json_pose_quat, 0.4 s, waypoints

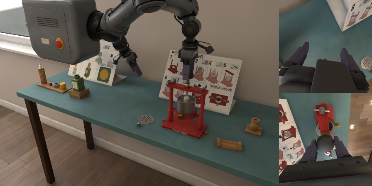R 167 -557 1137, 0 0 -100, -100 -5 0, 48. L 373 -159 1009, 29 -36 -89, -65 -76 9, 94. Base. Camera -784 -886 1549, 76 47 -45, 51 -86 -2
{"right": {"position": [0.167, -0.557, 1.137], "rotation": [0.000, 0.725, -0.689, -0.002], "gripper": 0.048}, "left": {"position": [0.373, -0.159, 1.009], "rotation": [0.123, 0.915, -0.327, 0.202], "gripper": 0.094}, "base": [0.000, 0.000, 0.000]}

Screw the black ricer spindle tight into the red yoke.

{"right": {"position": [0.166, -0.558, 1.135], "rotation": [0.001, 0.358, -0.934, 0.000], "gripper": 0.039}, "left": {"position": [0.372, -0.160, 1.009]}}
